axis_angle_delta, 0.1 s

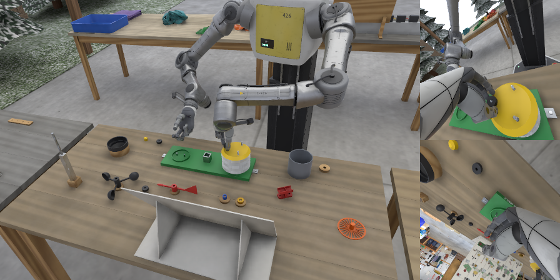R 621 -218 129, 94 30 16, 15 7 -99, 19, tips 16 33 134, 26 68 136, 6 69 135, -11 43 71. L 577 9 119, -1 2 -100, 72 69 0, 27, tips 15 -30 134, 26 -74 136, 6 -71 134, -12 -46 60. Base. Camera 1369 545 847, -64 -50 -59, -57 82 -7

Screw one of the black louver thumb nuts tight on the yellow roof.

right position: 0.0 0.0 0.0; rotation: -0.86 0.15 -0.49 0.1; thumb: 0.0 0.0 0.0; index: 0.0 0.0 0.0; middle: 0.0 0.0 -0.1; ring: 0.0 0.0 -0.1
left position: 0.0 0.2 -0.1; rotation: -0.01 -0.01 1.00 28.5; gripper: 2.7; thumb: 0.0 0.0 0.0; index: 0.0 -0.1 0.0; middle: 0.0 0.0 0.0; ring: 0.0 0.1 0.2
base: 0.0 0.0 0.0
